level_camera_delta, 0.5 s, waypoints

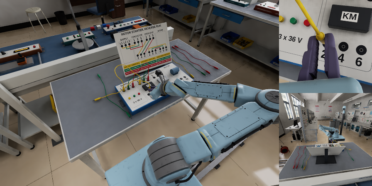R 72 582 538, -64 56 52, 62 -1 78, 10. Base. Head -32 49. Camera 1481, 0 76 65, 100 0 0

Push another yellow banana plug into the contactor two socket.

R499515500500500500490
